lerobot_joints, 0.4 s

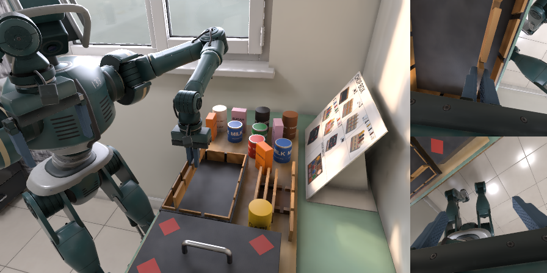R joints 143 44 -102 114 -46 98 -111, 314 -161 342, 0 0 -100, 0 -100 0, 110. L joints 115 49 -119 128 -84 72 5, 352 181 94, 1 0 -100, -94 -35 -1, 7. Torso joints 353. Base. Camera 832 -353 638, -53 66 -53, 80 60 -5
{"right_j1.pos": 142.8, "right_j2.pos": 44.3, "right_j3.pos": -102.2, "right_j4.pos": 114.4, "right_j5.pos": -45.7, "right_j6.pos": 98.3, "right_j7.pos": -110.8, "right_grip.pos": 100, "left_j1.pos": 114.6, "left_j2.pos": 49.1, "left_j3.pos": -119.1, "left_j4.pos": 128.0, "left_j5.pos": -83.7, "left_j6.pos": 72.2, "left_j7.pos": 4.7, "left_grip.pos": 6, "t1.pos": 353.1, "forward.pos": 0.0, "left.pos": 0.0, "turn_left.pos": 0.0}

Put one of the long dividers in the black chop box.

{"right_j1.pos": 142.8, "right_j2.pos": 44.3, "right_j3.pos": -102.2, "right_j4.pos": 114.4, "right_j5.pos": -45.7, "right_j6.pos": 98.3, "right_j7.pos": -110.8, "right_grip.pos": 100, "left_j1.pos": 114.2, "left_j2.pos": 49.1, "left_j3.pos": -119.2, "left_j4.pos": 127.2, "left_j5.pos": -83.9, "left_j6.pos": 72.1, "left_j7.pos": 3.9, "left_grip.pos": 0, "t1.pos": 353.0, "forward.pos": -0.2, "left.pos": 0.0, "turn_left.pos": 0.0}
